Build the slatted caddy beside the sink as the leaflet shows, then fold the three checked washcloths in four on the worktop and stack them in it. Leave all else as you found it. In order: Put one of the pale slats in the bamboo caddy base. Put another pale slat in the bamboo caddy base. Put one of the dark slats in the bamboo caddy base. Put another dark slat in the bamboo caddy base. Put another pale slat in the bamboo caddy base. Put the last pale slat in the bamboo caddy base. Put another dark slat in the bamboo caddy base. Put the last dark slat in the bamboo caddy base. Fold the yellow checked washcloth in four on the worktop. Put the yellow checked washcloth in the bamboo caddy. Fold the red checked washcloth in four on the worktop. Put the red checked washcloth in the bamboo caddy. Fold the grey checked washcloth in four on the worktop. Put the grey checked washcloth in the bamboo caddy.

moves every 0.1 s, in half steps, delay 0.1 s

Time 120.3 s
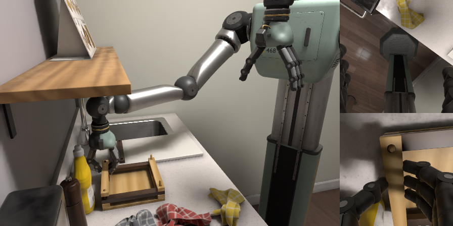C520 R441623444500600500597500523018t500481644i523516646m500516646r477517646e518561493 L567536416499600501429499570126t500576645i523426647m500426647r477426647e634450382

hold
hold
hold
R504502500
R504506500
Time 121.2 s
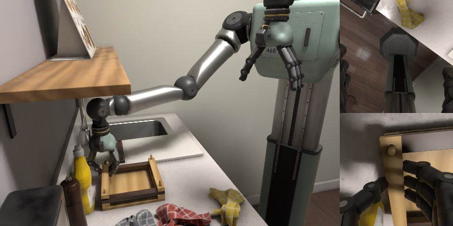C520 R441626444501600499597500523018t500481644i523516646m500516646r477516646e518561493 L567536416499600501429499570126t500576645i523426647m500426647r477426647e634450382

hold
R502498500
hold
hold
Rt500520493i500489496m500489496r500488496
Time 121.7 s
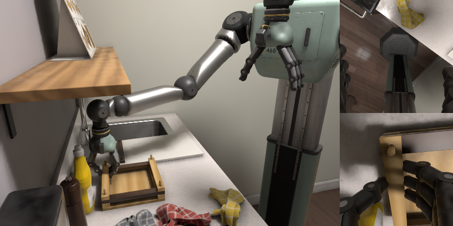C520 R441627444501600499597500523018t500481644i523516646m500516646r477516646e517561493 L567536416499600501429499570126t500576645i523426647m500426647r477426647e634450382

Rt500507498i500496499m500496499r500496499
Rt500500499i500501500m500501500r500501500
Rt500500499
Rt500500499i500501500m500501500r500501500
Rt500499500
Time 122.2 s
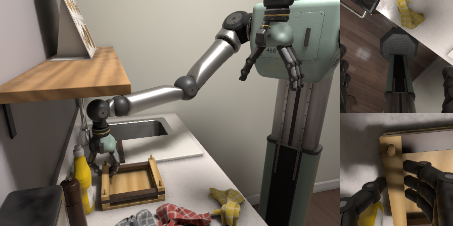C520 R441627444501600499597500523021t500478645i523517647m500518647r477518647e517561493 L567536416499600501429499570126t500576645i523426647m500426647r477426647e634450382

R504498502t500498500i500503500m500503500r500503500
Rt500493500i500509499m500509499r500508499
Ri500508500m500507500r500507500
hold
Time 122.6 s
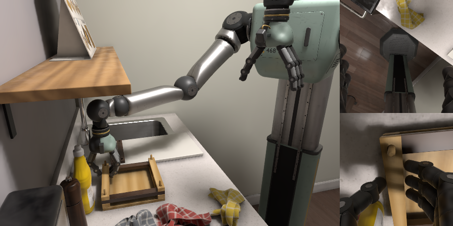C520 R441627444500600499597500523030t500475644i523523646m500523646r477523646e517561493 L567536416499600501429499570126t500576645i523426647m500426647r477426647e634450382

Rt500499500
hold
hold
R504494500
R504490500
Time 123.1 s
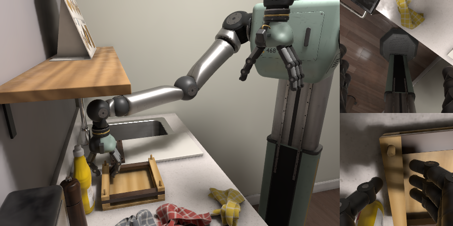C520 R441627444501600499597500523035t500472644i523526647m500525647r477526647e517561493 L567536416499600501429499570126t500576645i523426647m500426647r477426647e634450382

R504484500
R504478502
R508474505500502500500
R514474505500508500500
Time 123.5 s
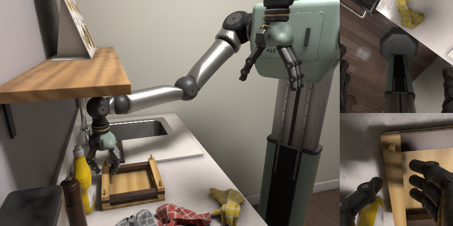C520 R441623444500600499597500523035t500472644i523526647m500525647r477526647e518561493 L567536416499600501429499570126t500576645i523426647m500426647r477426647e634450382

R523476510500516500500
R531478515502522500500
R537482517502528500500
R538484519502534500500
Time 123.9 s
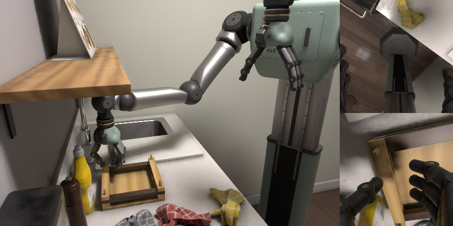C520 R447618447500600499600500507035t500472644i523526647m500525647r477526647e524568496 L567536416499600501429499570126t500576645i523426647m500426647r477426647e634450382

R534490523500536498500
R526492522500536498500
R516494522502536500500
R510496523502536500500
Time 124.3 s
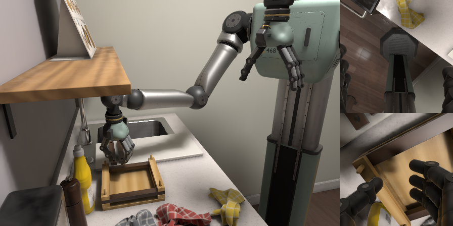C520 R452617451500600500598500483035t500472644i523526647m500525647r477526647e528572498 L568536416499600501429499570126t500576645i523426647m500426647r477426647e634450382

R506500525500536500500
R504498522500536500500
R502498522500536500500
R502498524500536500500
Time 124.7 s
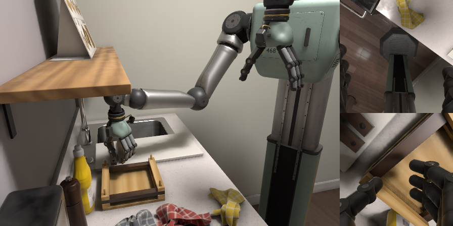C520 R453617456500600500590500457035t500472644i523526647m500525647r477526647e530575501 L567536416499600501429499570126t500576645i523426647m500426647r477426647e634450382

R502500524500536498500
R502498522500536500500
R502498522500536500500
R504500524500536500500
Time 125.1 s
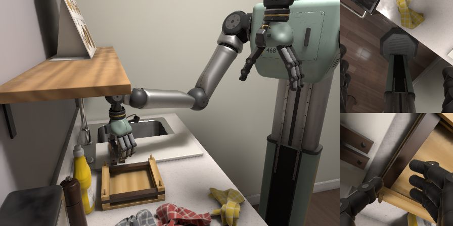C520 R453617462500600500573500431035t500472644i523526647m500525647r477526647e530576505 L567536416499600501429499570126t500576645i523426647m500426647r477426647e634450382

R504498524500536500500
R504498522500536500500
R502500522502534500500
R502500522502536500500
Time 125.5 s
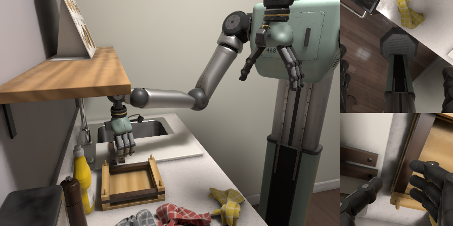C520 R453617467500600500552500414035t500472644i523526647m500525647r477526647e531577508 L567536416499600501429499570126t500576645i523426647m500426647r477426647e634450382

R502498522500536500500
R502498522500536500500
R504498524500536500500
R504498524500536500500
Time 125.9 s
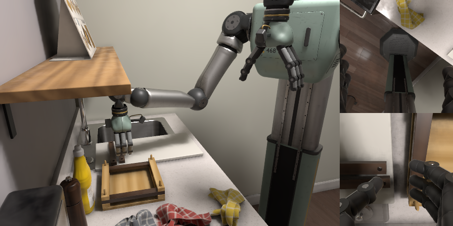C520 R453617471500600500530500405035t500472644i523526647m500525647r477526647e530578511 L567536416499600501429499570126t500576645i523426647m500426647r477426647e634450382

R502498522500536500500
R502500520500536500500
R502502520500534500500
R500502520500536500500
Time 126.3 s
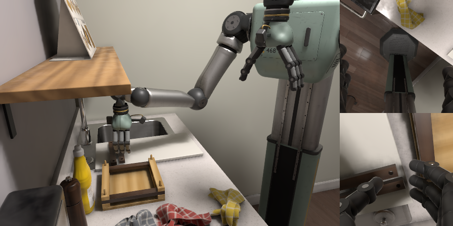C520 R453618475500600500503500400035t500472644i523526647m500525647r477526647e531579514 L567536416499600501429499570126t500576645i523426647m500426647r477426647e634450382

R499502516500536500500
R499504514500536500500
R499506514500536500500
R499504514500536500500
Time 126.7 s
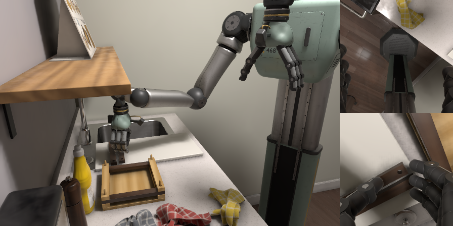C520 R452619479500600500473500404035t500472644i523526647m500525647r477526647e530579517 L567536416499600501429499570126t500576645i523426647m500426647r477426647e634450382

R497504514500536500500
R497504514500536500500
R499506514500536500500e486492503
R499506514500536500500e486492503
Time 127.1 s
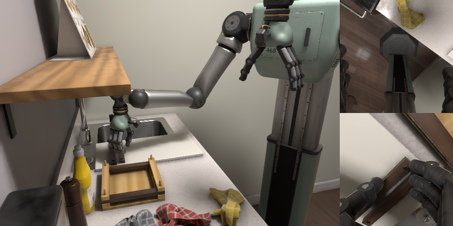C520 R451620482500600500451500413035t500472644i523526647m500525647r477526647e529578518 L567536416499600501429499570126t500576645i523426647m500426647r477426647e634450382

R497504514500536500500e490494501
R497504512500534500500
R499506512502536500500
R499506512502536500500
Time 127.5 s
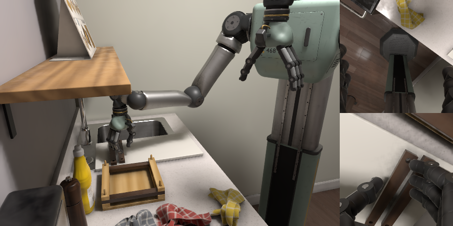C520 R450622485500600500429500429035t500472644i523526647m500525647r477526647e527577519 L567536416499600501429499570126t500576645i523426647m500426647r477426647e634450382

R499506514500536500500
R499506514500536500500
R497508512500536500500
R497510512500534500500
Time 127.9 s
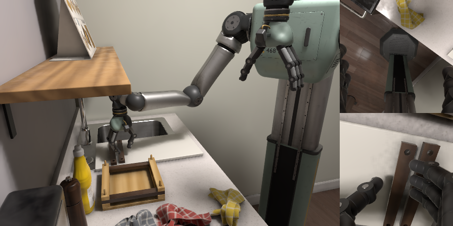C520 R449624487500600500413500451035t500472644i523526647m500525647r477526647e526577519 L567536416499600501429499570126t500576645i523426647m500426647r477426647e634450382

R499510510500530500500
R499508506500526500500
R500506504500520500500
R502504504500512500500
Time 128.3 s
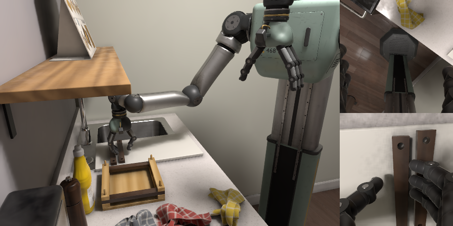C520 R448627489501600500404501471035t500472644i523526647m500525647r477526647e526576518 L567536416499600501429499570126t500576645i523426647m500426647r477426647e634450382

R504500502500506500500
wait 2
R502498500
hold
R502500500
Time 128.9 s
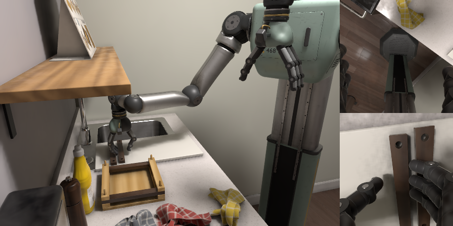C520 R448627490501600500403501476035t500472644i523526647m500525647r477526647e525576518 L567536416499600501429499570126t500576645i523426647m500426647r477426647e634450382

R504504500500498502500
R504508502
R504508502500498502500
R504504502
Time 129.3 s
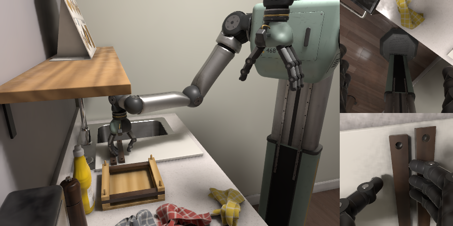C520 R448629490500600500403500475035t500472644i523526647m500525647r477526647e527577517 L567536416499600501429499570126t500576645i523426647m500426647r477426647e634450382

R508502503
R512500503
R518498504
R518498506
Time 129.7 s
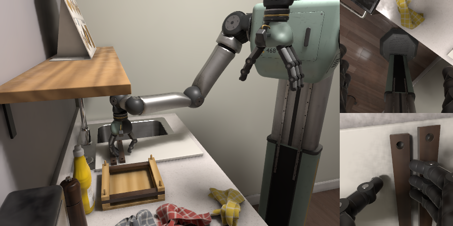C520 R449630490499600500403499474035t500472644i523526647m500526647r477526647e528577518 L567536416499600501429499570126t500576645i523426647m500426647r477426647e634450382

R516496505
R514496503
R512498503
hold
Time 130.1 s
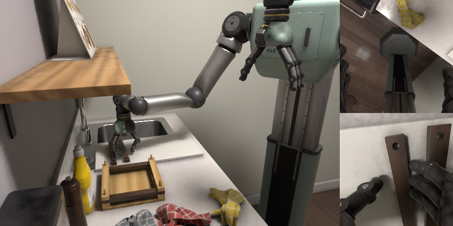C520 R452630491499600500403499474035t500472644i523526647m500526647r477526647e529579521 L567536416499600501429499570126t500576645i523426647m500426647r477426647e634450382

R504498500
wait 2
R502498500500496500500
R500500500500490500500
R498500500500488500500
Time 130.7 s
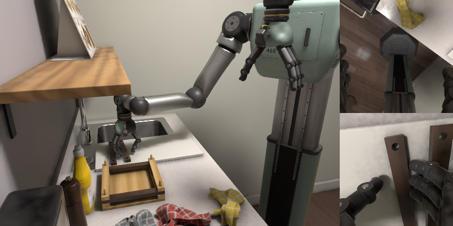C520 R452630491499600500404499472035t500472644i523526647m500526647r477526647e530579521 L567536416499600501429499570126t500576645i523426647m500426647r477426647e634450382

R498502502500488500500
R500504502500490500500
R502506500
R502506500
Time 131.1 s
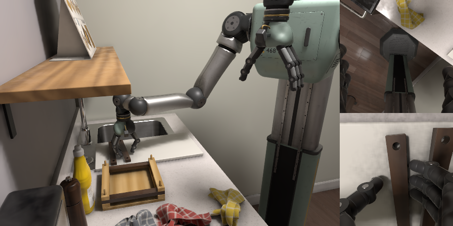C520 R451631491500600500406500465035t500472644i523526647m500526647r477526647e530579520 L567536416499600501429499570126t500576645i523426647m500426647r477426647e634450382

R502504500
hold
hold
Ri500498500m500498500r500498500
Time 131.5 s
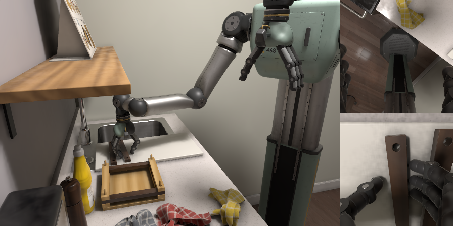C520 R451632491500600500407500464035t500472644i523526647m500525647r477526647e530579519 L567536416499600501429499570126t500576645i523426647m500426647r477426647e634450382

Rt500504501i500495500m500495500r500495500
Ri500495500m500495500r500495500
Rt500504500i500495500m500495500r500495500
Rt500505500i500495500m500495500r500495500
Rt500506500i500495500m500495500r500495500
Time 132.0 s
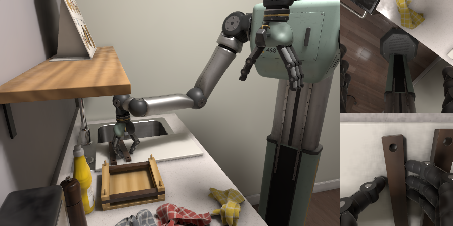C520 R451632491500600500407500464025t500476645i523520647m500519647r477520647e530579519 L567536416499600501429499570126t500576645i523426647m500426647r477426647e634450382

Ri500495500m500494500r500495500
Rt500501500i500495500m500497500r500498500
Rt500506498i500498499m500497499r500497499
Rt500517493i500493497m500492497r500492497
Rt500527488i500488495m500487495r500487495
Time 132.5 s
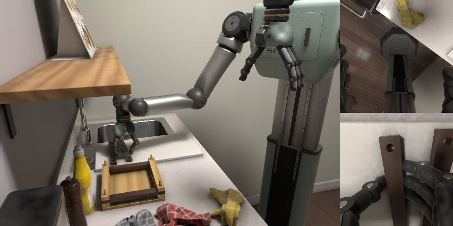C520 R451632491500600500407500464021t500478646i523516647m500517647r477517647e530579519 L567536416499600501429499570126t500576645i523426647m500426647r477426647e634450382

Rt500529486i500486494m500485494r500485494
Ri500485494m500484493
Rr500484494
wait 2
R504494500
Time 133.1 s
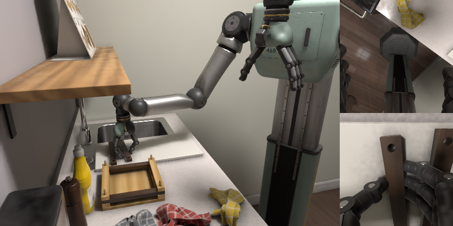C520 R451632491500600500407500464018t500481645i523516646m500516647r477517646e530579519 L567536416499600501429499570126t500576645i523426647m500426647r477426647e634450382

R504490500
R502482500
R502476500
R504470500500496500500
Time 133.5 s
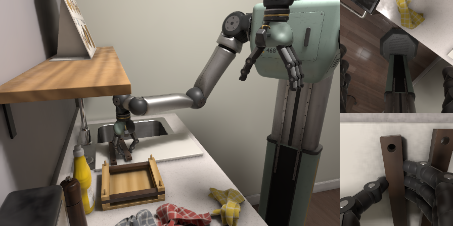C520 R451629491500600500407500464018t500481645i523516646m500516647r477517647e530579520 L567536416499600501429499570126t500576645i523426647m500426647r477426647e634450382

R506468499500490500500
R508466495500484502500
R511466491500478504500
R513466489502470504500e493498513
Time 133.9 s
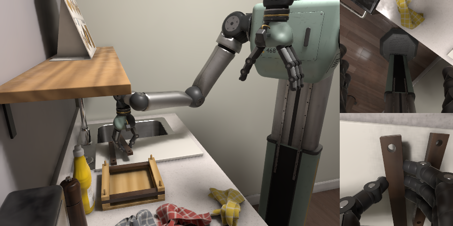C520 R452623490499600500410499456018t500481645i523516646m500516647r477517647e529579523 L567536416499600501429499570126t500576645i523426647m500426647r477426647e634450382

R513468487502466504500e495498512
R516472483500464504500e499500506
R516476481500464502500e504502500
R518480478500464502500e507504495
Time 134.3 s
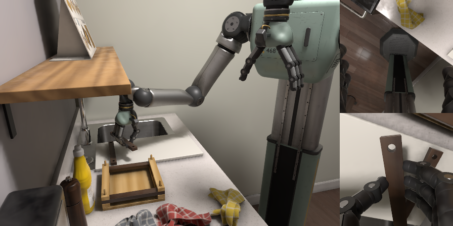C520 R454617487496600500424497435018t500481645i523516646m500516647r477517646e529579527 L567536416499600501429499570126t500576645i523426647m500426647r477426647e634450382

R520486476500464502500
R523492472502464500500
R523494470502464500500
R521494468500464502500
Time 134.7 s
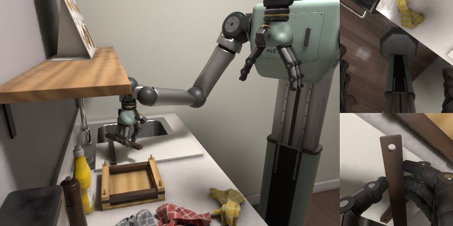C520 R458615482496600500445497417018t500481645i523516646m500516647r477517646e531580526 L567536416499600501429499570126t500576645i523426647m500426647r477426647e634450382

R523496468500464502500
R523496468502464500500
R523496468502464500500
R523496468502464500500
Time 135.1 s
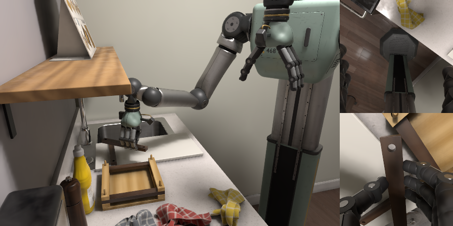C520 R463615473495600499473498404018t500481645i523516646m500516647r477517646e534582522 L567536416499600501429499570126t500576645i523426647m500426647r477426647e634450382

R523496470500464500500
R523496468500464502500
R521496466500464502500
R521496462502468500500
